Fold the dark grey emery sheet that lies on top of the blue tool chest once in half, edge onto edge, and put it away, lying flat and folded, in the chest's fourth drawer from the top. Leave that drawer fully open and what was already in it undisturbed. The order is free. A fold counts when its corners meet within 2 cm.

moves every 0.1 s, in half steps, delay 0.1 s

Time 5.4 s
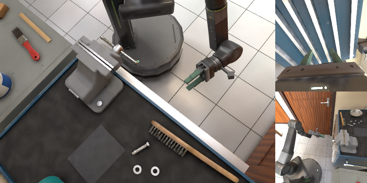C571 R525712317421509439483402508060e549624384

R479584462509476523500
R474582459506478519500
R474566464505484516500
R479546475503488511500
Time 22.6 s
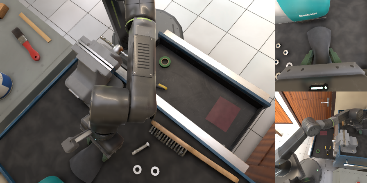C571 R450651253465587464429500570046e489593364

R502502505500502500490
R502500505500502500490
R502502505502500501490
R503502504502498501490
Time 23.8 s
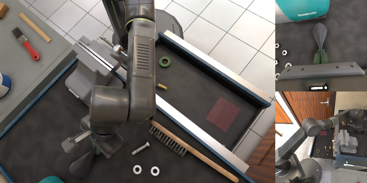C571 R450651253465587464429500570003e489593364

hold
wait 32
R505476507
R511452513
R523434521
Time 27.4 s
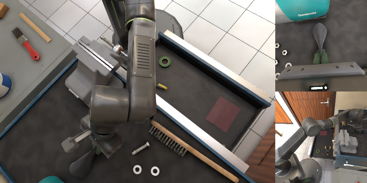C571 R451646254465587464429500570004e490590365

R533434531500502500500
R551444545500506500500
R568460556500508500500
R582476563500508500500
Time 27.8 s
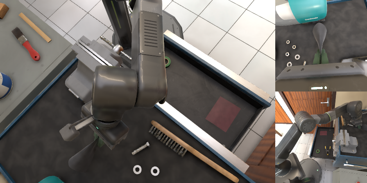C571 R461635262464587465431500573004e495574374

R586488568500510500500
R588492569502510501500
R588494569502510501500
R587496571500512500500
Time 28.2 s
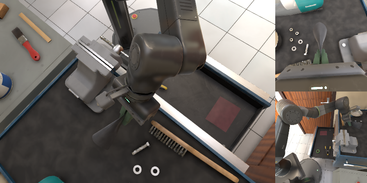C571 R480633277461587468437500577004e504560385

R586496572500514500500
R586498572500514500500
R587502571501514498500
R586506572501516498500
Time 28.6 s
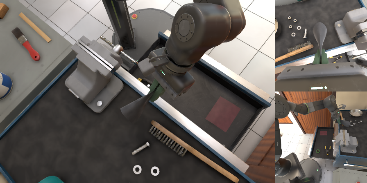C571 R496633290458586471444500583004e513552395

R584506573502518501500
R584506573502518501500
R584510573501518498500
R582516572501518498500
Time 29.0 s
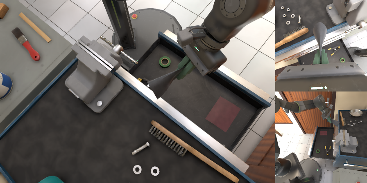C571 R515635305455586477455500589004e522549402

R580526571500518500500
R576544567500518500500
R568558560500518500500
R554576548503516499500
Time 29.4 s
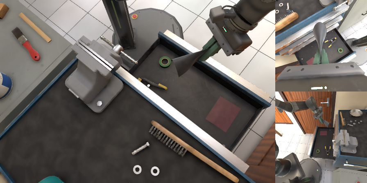C571 R534644321452586484469501595004e531550406

R541590537503514499500
R528602524501512498500
R515606515498510499500
R503608506500510500500
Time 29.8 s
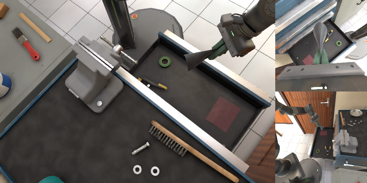C571 R540663327451587489477500597004e539559400

R497608501500508500500
R496608498501506498500
R496608500501506498500
R495608497498506499500
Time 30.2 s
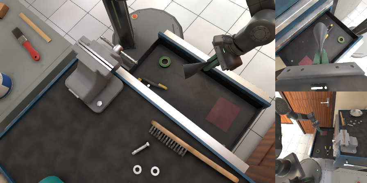C571 R540687327451587492483499599004e545573391

R495608497498506499500
R495608497500508500500
R494608499500508500500
R496608500498506499500
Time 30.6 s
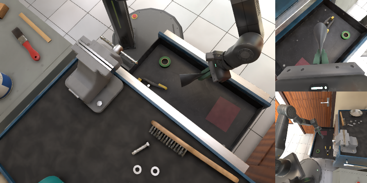C571 R539714326450586495490499599004e549591382

R496606498498506499500
R496600498499506497500
R496592498501504498500
R497576501500502500500
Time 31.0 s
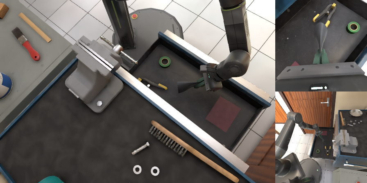C571 R538736325450587497494499600004e551610377

R499562502
R500544500
R500532500
R499518502
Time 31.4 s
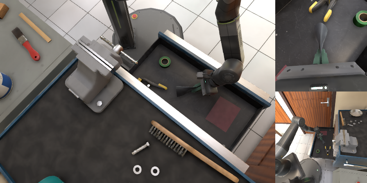C571 R538747325450586497494500600004e552620375

hold
hold
hold
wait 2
R496498500
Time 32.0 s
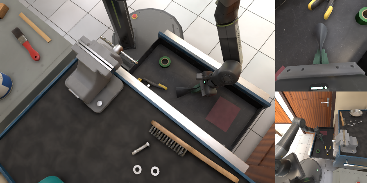C571 R538748325450587497494500600004e552620375

hold
hold
hold
R499498502500502500540
R499498502500502500540
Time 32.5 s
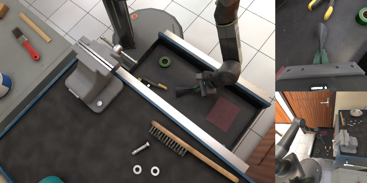C571 R538748325450587497494500600004e552620375

R499498502500500500540
R499498502500500500540
R500498500498500499540
R500498500498500499540
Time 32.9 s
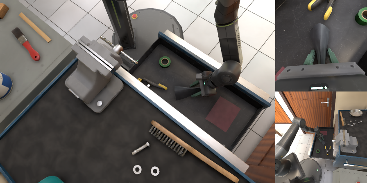C571 R538748325450587497495500600044e552620375

R499498502500500500540
R499498502500500500540
R499498502500500500540
R499498502500500500529
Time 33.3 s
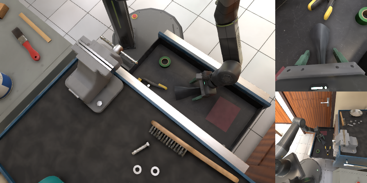C571 R538748325450587497495500600084e552620375

hold
hold
hold
hold
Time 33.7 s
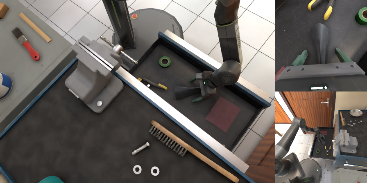C571 R538748325450587497495500600110e552620375

hold
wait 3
R479494500496500498500
R460490499490500497500
R445486498486502497500
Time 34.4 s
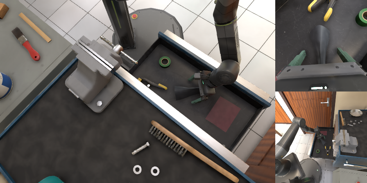C571 R532746325451587493495505600110e550617374

R436486498484504496500
R433484499482502495500
R439488500484502496500
R462502500490502497500
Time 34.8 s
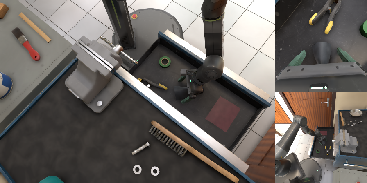C571 R520744324453587485497515599110e541610371

R481516501
R495514502
R499504502
R499502502498500499500
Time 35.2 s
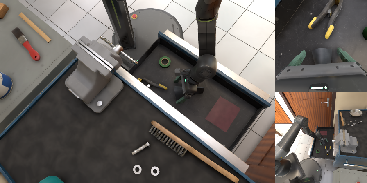C571 R518746324453587484497516599110e539611369

R499502502498500499460
R499502502498500499460
R499502502497500501460
R499502502499500502460
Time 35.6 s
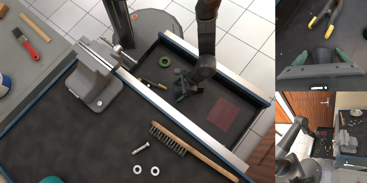C571 R518747325453587484497517598070e539611369

R499498502500500500474
R500498500
hold
hold
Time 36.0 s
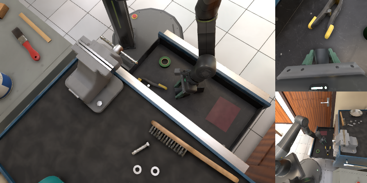C571 R518747324454587484497517598050e539612369

hold
R499494502496500500500
R499490502491500500500
R499486502491500500500
R499488502491500500500
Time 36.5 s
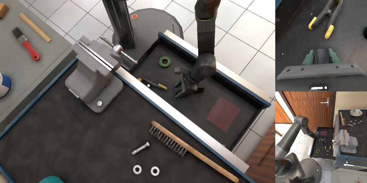C571 R518745325453586480497522598050e539610370

R500492500
hold
hold
R499498502500500500490
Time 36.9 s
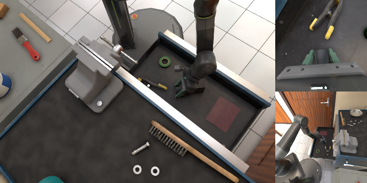C571 R518744325454586478497524597050e539609370

R499498502500500500490
R499498502500500500490
hold
R500498500500500500490
R500498500500500500490
R501500503500500500490
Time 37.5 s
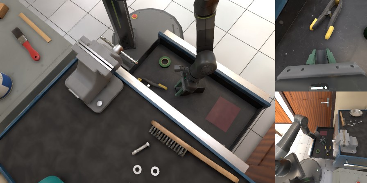C571 R518744324454586478497524597031e539609370

R501500503500500500490
R499498502498500499490
R499498502498500499490
R499498502500500500493
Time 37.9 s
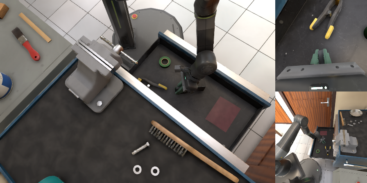C571 R518744325454586477498524597015e539609370

R500498500500500500493
R500498500500500500493
R499500502500500500494
R499500502500500500495
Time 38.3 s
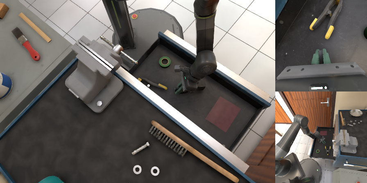C571 R518744324454586477498524597010e539609370

R499498502500500500495
hold
hold
hold
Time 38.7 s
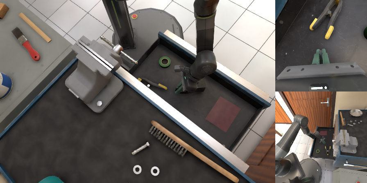C571 R518744325454586477497524597005e539609370

hold
hold
R497500501493500501500
R499502502485498499490
R499502502480498499500
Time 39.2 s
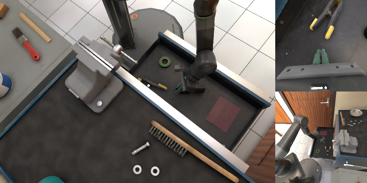C571 R518744325454584473497529596002e538609369

R502502501479498498500
R502504501476498499500
R501504503474498498500
R499502502474498498500
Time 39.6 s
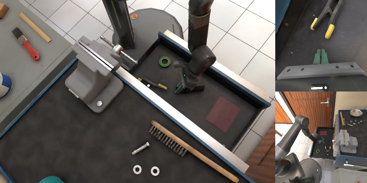C571 R518745324454579460496543590002e535611368

R499502502476498499500
R501502503480498499500
R500500500488498498528
R500494491494500499500
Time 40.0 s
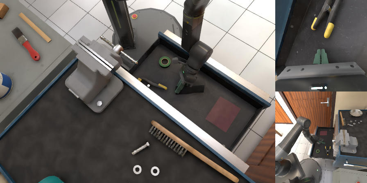C571 R518746325456572446495558582002e533614366

R500488487497500501534
R502484483
R500486482498500499540
R501490489498500499526
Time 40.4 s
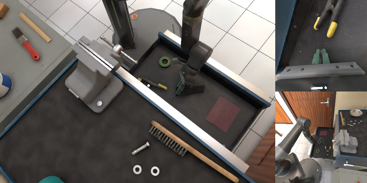C571 R519743322456571446495559581029e533612366

R499496497500500500500
R499498502
hold
hold
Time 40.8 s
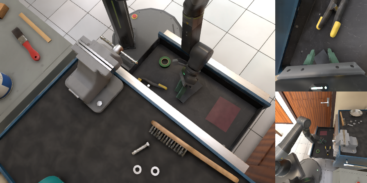C571 R518743321456571445495559581045e533612366

R499496502
R499482506501506494500
R497466510504512488500
R496454512505518482500
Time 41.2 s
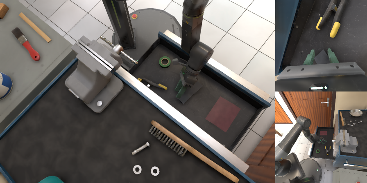C571 R518739321457574448501558582045e532607367

R498454512507522479497
R504468509509526475500
R510486503507526474500
R514496498507526474500
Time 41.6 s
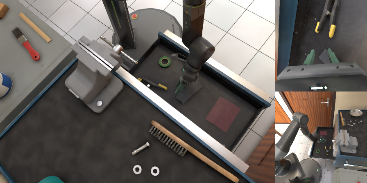C571 R519733323463584460526551582041e531597370

R514500498509526475493
R516500499507526474500
R514502498507524474500
R514502498509524475500
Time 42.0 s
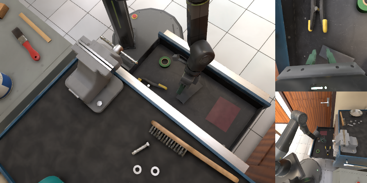C571 R522733322473592471550539577034e531594371

R515500497508526477493
R517500498506526476500
R516500499507526474500
R516500499507526474500
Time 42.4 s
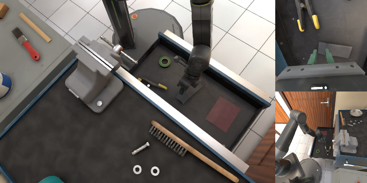C571 R526733321486597479570524567027e532593372

R517500498509526475493
R517500498509526475500
R517498498508524477500
R512498499505518482500
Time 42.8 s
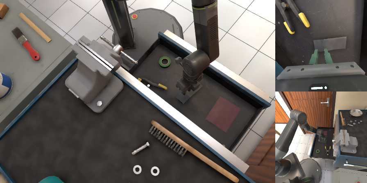C571 R529734320499599485583509555020e530593371

R509498500504512488500
R504498500503506495500
hold
hold
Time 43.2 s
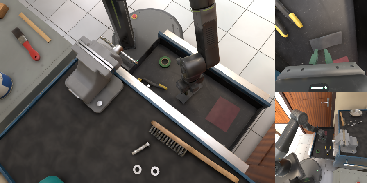C571 R531733320506599488587501549020e529593371

hold
R498508508500494500500
R499518515500486500500
R499526520498480499500
R499530520498478499500
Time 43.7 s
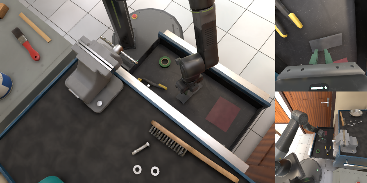C571 R531737322507599488583501556020e529595370

R496534520500480500500
R495538518500486500500
R493538514500492500500
R493536510
